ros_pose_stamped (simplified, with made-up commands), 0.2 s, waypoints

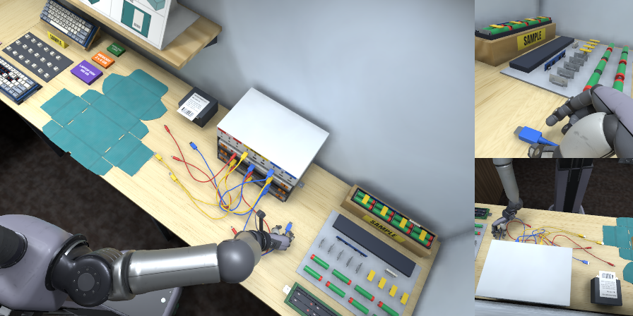R 421 -532 35, 69 -10 -71, -15 -99 -1, 15, tips 13 20 104, 13 59 105, 5 37 62, -8 34 55. Base. Camera 81 -424 1130, 44 12 -89, 36 -93 5
pose: {position: {x: 0.4211, y: -0.5322, z: 0.0351}, orientation: {x: 0.923, y: -0.071, z: 0.378, w: 0.026}}
gripper: {position: 0.0153}
thumb: {thumb_x: 0.0127, thumb_y: 0.0198, thumb_z: 0.1042}
index: {index_x: 0.0128, index_y: 0.0587, index_z: 0.1052}
middle: {middle_x: 0.0053, middle_y: 0.0366, middle_z: 0.0620}
ring: {ring_x: -0.0082, ring_y: 0.0340, ring_z: 0.0551}
base: {forward: 0.0000, left: 0.0000, turn_left: 0.000}

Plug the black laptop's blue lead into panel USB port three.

pose: {position: {x: 0.4334, y: -0.5407, z: 0.0241}, orientation: {x: 0.923, y: -0.071, z: 0.378, w: 0.026}}
gripper: {position: 0.0150}
thumb: {thumb_x: 0.0124, thumb_y: 0.0203, thumb_z: 0.1044}
index: {index_x: 0.0124, index_y: 0.0580, index_z: 0.1052}
middle: {middle_x: 0.0052, middle_y: 0.0367, middle_z: 0.0617}
ring: {ring_x: -0.0082, ring_y: 0.0340, ring_z: 0.0549}
